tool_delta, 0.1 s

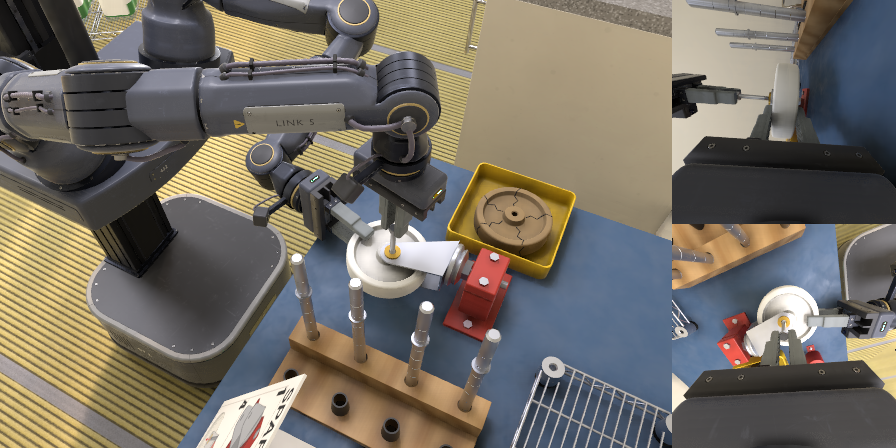R 60 614 458, 0 100 0, -74 0 67, 12. L 21 708 499, 70 0 -71, 0 100 0, 32. Base. Camera 778, -3 80 60, 100 3 0

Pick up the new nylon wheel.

R500500500500500500488 L500499511501500500468 B500500500
